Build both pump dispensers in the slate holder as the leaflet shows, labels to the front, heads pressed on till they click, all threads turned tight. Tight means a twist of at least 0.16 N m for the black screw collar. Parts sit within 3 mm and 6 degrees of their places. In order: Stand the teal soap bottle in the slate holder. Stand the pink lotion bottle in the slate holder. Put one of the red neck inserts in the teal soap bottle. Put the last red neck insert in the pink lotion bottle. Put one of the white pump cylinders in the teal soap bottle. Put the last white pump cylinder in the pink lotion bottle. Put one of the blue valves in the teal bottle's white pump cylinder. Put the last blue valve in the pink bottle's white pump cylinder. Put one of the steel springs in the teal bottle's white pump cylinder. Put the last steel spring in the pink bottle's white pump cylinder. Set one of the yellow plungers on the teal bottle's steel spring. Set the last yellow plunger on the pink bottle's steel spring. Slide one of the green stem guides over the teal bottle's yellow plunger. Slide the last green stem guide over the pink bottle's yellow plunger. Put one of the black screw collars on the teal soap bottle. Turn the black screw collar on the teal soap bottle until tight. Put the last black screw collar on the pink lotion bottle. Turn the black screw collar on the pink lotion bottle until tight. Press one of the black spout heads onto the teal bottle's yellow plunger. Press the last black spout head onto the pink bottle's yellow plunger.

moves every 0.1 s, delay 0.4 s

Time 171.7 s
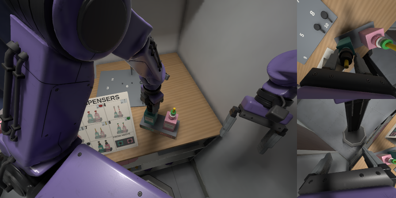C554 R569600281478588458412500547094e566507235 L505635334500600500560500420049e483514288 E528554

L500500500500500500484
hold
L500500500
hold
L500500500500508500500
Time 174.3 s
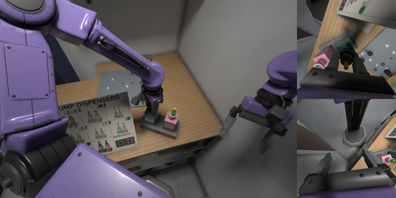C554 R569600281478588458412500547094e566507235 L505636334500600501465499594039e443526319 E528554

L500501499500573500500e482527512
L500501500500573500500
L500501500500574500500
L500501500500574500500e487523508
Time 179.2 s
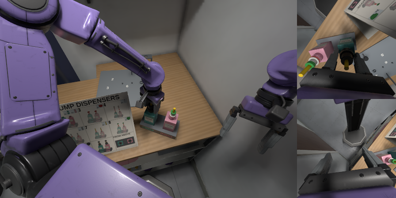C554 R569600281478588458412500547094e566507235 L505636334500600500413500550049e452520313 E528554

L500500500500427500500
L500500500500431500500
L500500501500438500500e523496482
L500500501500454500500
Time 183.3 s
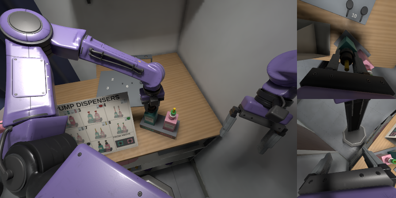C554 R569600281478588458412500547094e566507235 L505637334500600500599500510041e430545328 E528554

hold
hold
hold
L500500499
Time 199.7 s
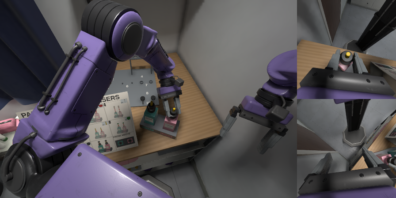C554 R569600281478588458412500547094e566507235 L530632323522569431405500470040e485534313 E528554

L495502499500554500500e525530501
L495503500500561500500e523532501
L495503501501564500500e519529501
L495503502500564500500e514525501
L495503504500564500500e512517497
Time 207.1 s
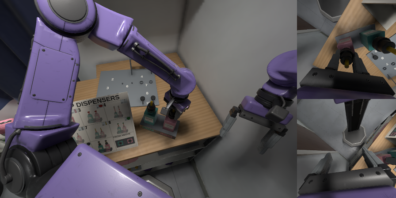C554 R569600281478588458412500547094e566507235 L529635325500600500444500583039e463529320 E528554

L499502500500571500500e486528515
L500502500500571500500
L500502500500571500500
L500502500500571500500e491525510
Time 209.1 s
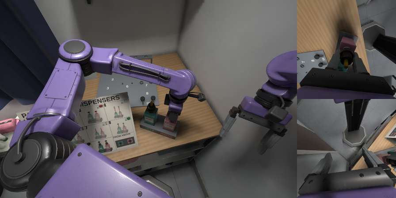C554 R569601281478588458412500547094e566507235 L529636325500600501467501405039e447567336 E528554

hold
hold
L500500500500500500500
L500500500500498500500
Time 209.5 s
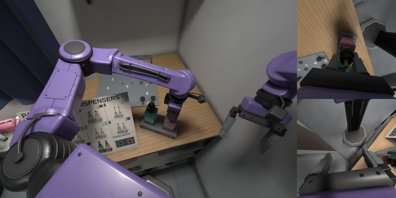C554 R569601281478588458412500547094e566507235 L529636325500600501465501406039e447567336 E528554

L499500500500486500500
L500499500500471500500e502493499
L500499500500452500500
L500499500500440500500e503486498
L500499500500432500500
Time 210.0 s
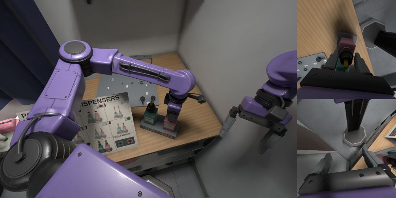C554 R569601281478588458412500547094e566507235 L529636325500600500465500406049e447568336 E528554

L500500499500430500500e504482497
L500500500500429500500
L500500500500429501500e506481496
L500499500500429501500
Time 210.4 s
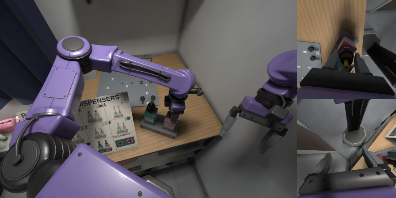C554 R569600281478588458412500547094e566507235 L529636325500600500511500401049e447563335 E528554

L500499500500429500500
L500500500500429500500e507478493
L500500500500429500500
L500500500500429500500e508479492
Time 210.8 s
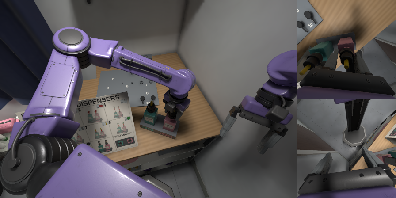C554 R569600281478588458412500547094e566507235 L529636325500600500587500450049e450555334 E528554

L500499500500429500500
L500499500500429500500e509478490
L500500500500429500500
L500500500499429500500
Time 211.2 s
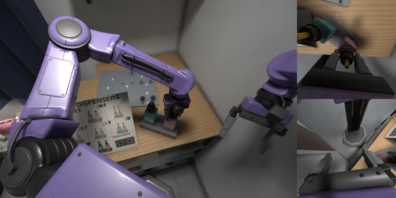C554 R569600281478588458412500547094e566507235 L529636325500600500595500532049e452547331 E528554

L500500500499429500500e515475484
L500499500499429500500
L500499500500429501500e517476481
L500499500500429501500
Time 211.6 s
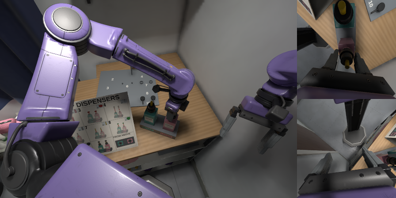C554 R569600281478588458412500547094e566507235 L529636325500600500539499592049e456539327 E528554

L500500500500429501500
L500500500500429500500e520478476
L500500500500430500500
L500500500500430500500
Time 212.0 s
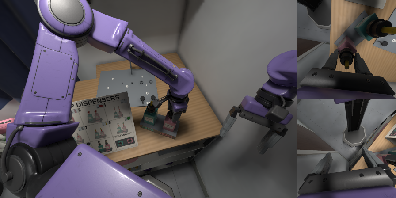C554 R569600281478588458412500547094e566507235 L529636325500600500457500590049e462530321 E528554

L500500500500430500500e522483472
L500499500500429500500
L500499500500429500500
L500499500500429500500e522490472
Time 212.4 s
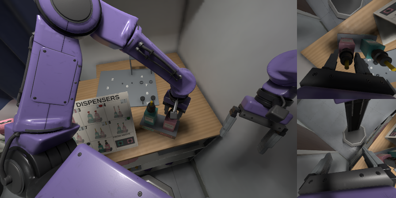C554 R569600281478588458412500547094e566507235 L529636325500600500404500528049e470523312 E528554

L500500500500429500500
L500500500500429500500
L499500500500431500500
L500500500500437500500e518499476
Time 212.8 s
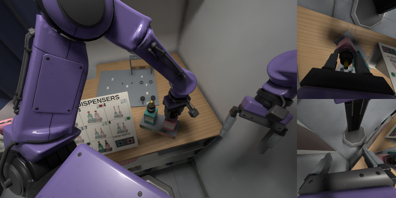C554 R569600281478588458412500547094e566507235 L529636325500600500415500447049e478518302 E528554

L500500500500446500500
L500500500500465500500
L500500500500483500500
hold
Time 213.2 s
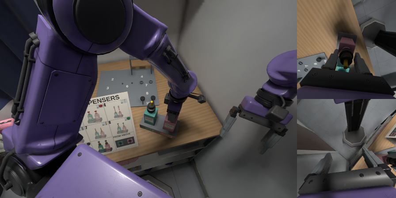C554 R569600281478588458412500547094e566507235 L529636325500600500483500401049e485517292 E528554

hold
hold
L500500500500500500484
hold
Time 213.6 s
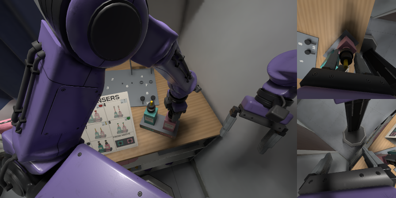C554 R569600281478588458412500547094e566507235 L529636325500600500523500403049e487517289 E528554

hold
hold
L500500500500508500500
L500500500500521500500
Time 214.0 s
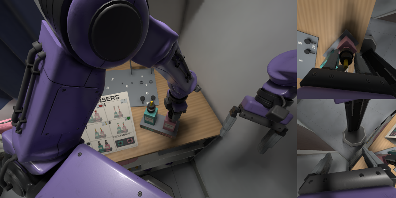C554 R569600281478588458412500547094e566507235 L529636325500600500523500403039e487517289 E528554

L500501500500539500490
L500501500500554500500e484501522
L500501500500565500500
L500501500500569500500
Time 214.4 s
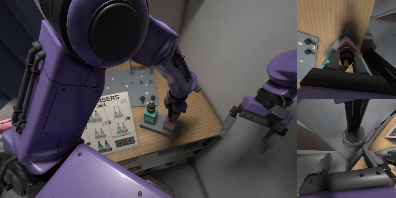C554 R569600281478588458412500547094e566507235 L529636325500600500519500402039e487517289 E528554

L500501500500571500500e477506530
L500501500500571500500
L500501500500571500500
L500501500500571500500e475513531
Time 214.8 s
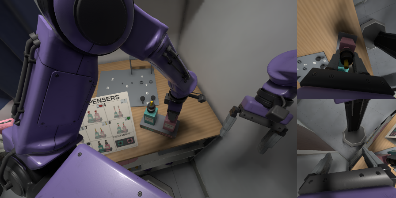C554 R569600281478588458412500547094e566507235 L529636325500600500457500410039e483517295 E528554

L500501500499571500500
L500501500499571500500
L500501500499571500500
L500501499499571499500e476522527
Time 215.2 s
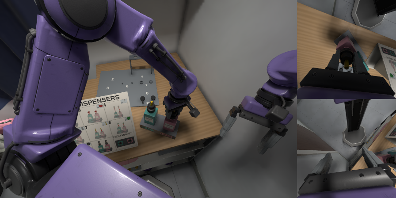C554 R569600281478588458412500547094e566507235 L529636325500600501402500482039e474521307 E528554

L500501499500570499500
L499501499499570500500e477526525
L500501500499571500500
L500501500499571500500e481528522
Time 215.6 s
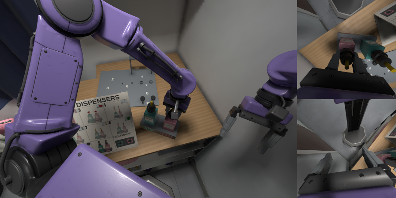C554 R569600281478588458412500547094e566507235 L529636325500600500422500562039e466527317 E528554

L500501500499571500500
L499501499500571500500e484527517
L499501499500571500500
L500501499500571500500
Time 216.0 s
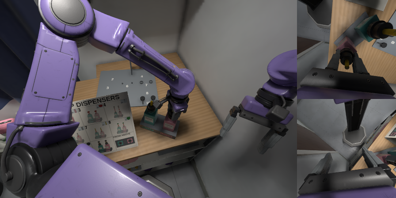C554 R569600281478588458412500547094e566507235 L529636325500600500483500599039e460533323 E528554

L500501500499571500500e489525511
L500501500499571500500
L499501500499571500500e489527510
L499501499500571500500
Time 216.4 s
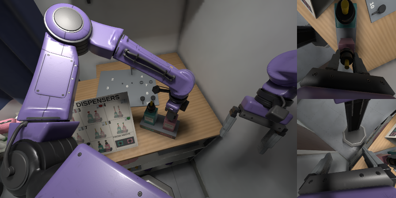C554 R569600281478588458412500547094e566507235 L529636325500600501563499578039e455542329 E528554

L499501499500571500500
L500501499500571500500e494522506
L500501499500571501500
L500501500500571501500e495523505
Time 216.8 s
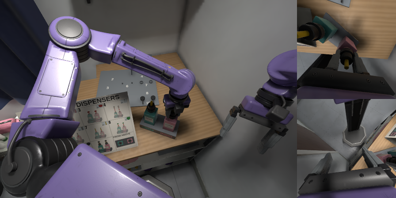C554 R569600281478588458412500547094e566507235 L529636325500600500600500495039e451552333 E528554

L499501500500571501500
L499501500499571500500e496521503
L499501500500567500500
L500501500500561500500e497518502
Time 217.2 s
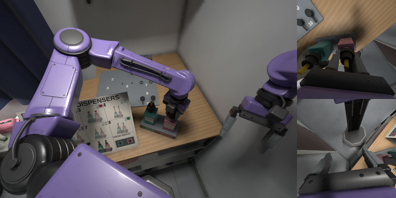C554 R569600281478588458412500547094e566507235 L529637325500600501563500422039e449559335 E528554

L500501500500546501500
L500501500500527501500
hold
hold
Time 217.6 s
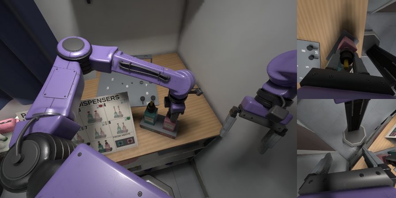C554 R569600281478588458412500547094e566507235 L529637325501600500487500401039e447566336 E528554

hold
L500500500500499500510
hold
L500500500500497500500
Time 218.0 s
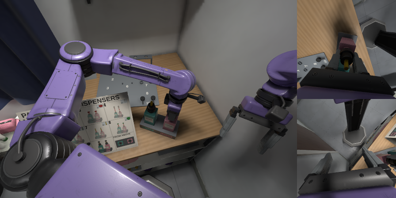C554 R569600281478588458412500547094e566507235 L529637325500600500464500407039e447568336 E528554

L500499499500486500500
L500499499500471500500e502492499
L500499500500452500500
L500499500500439500500e503485498
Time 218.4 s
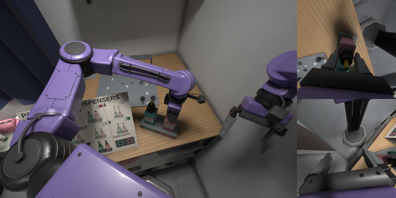C554 R569600281478588458412500547094e566507235 L529637325500600500465500406049e447568336 E528554

L500499500500432500500
L500500500500430501500e506481497
L500500500500429501500
L500500500500428500500e505481496
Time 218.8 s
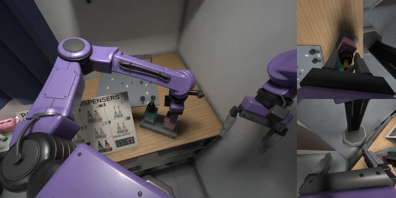C554 R569600281478588458412500547094e566507235 L529636325500600500501500400049e447565336 E528554

L500499500500428500500
L499500499500429500500e505481495
L500499500500429500500
L500500500500429500500e508479493
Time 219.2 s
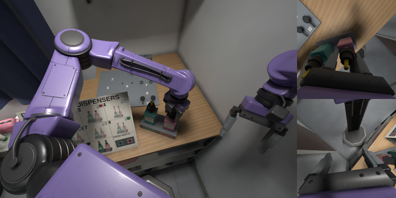C554 R569600281478588458412500547094e566507235 L529636325500600500575500434049e449559335 E528554

L500499500500428500500
L500500500500428501500e510478491
L500500500500429501500
L500500500500429500500
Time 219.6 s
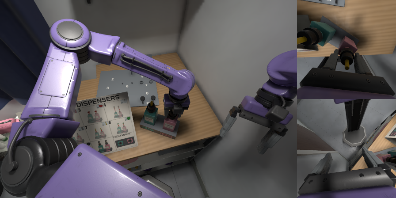C554 R569600281478588458412500547094e566507235 L529637325500600500599500512049e451552333 E528554

L500499500500429500500e513475486
L500499500500429500500
L500500500499429500500e515477484
L500500500500429500500
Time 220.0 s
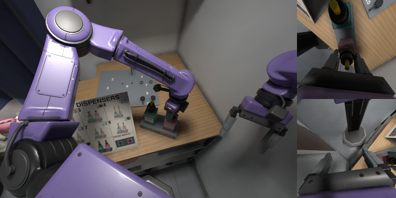C554 R569600281478588458412500547094e566507235 L529637325500600500556500583049e454544330 E528554

L500500500500428500500e518477480
L500499500500429500500
L500499500500429500500
L500499500500430500500e521480475
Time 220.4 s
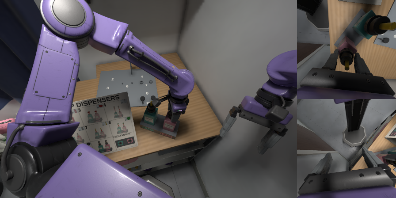C554 R569600281478588458412500547094e566507235 L529637325500600500465500594049e461533323 E528554

L500500500500436500500
L500500500500445500500
L500500500500464500500
hold
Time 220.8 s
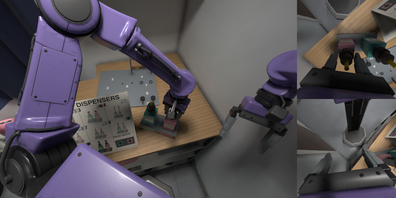C554 R569600281478588458412500547094e566507235 L529637325500600500411500546049e466527317 E528554

hold
hold
hold
L499500500500500500484
